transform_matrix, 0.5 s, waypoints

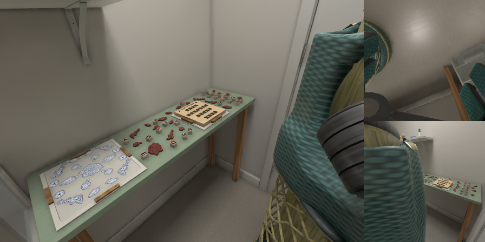R 449 -507 180, -1 0 -100, 0 -100 0, 112. Base. Camera 260 -502 453, -86 -5 -51, -1 100 -8
matrix: 1.000 -0.001 -0.008 0.449 -0.001 -1.000 -0.001 -0.507 -0.008 0.001 -1.000 0.180; gripper: 0.112
base: 0.000 0.000 0.000

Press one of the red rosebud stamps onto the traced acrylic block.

matrix: 1.000 -0.001 -0.008 0.448 -0.001 -1.000 0.000 -0.508 -0.008 0.000 -1.000 0.180
base: 0.057 -0.006 -0.202
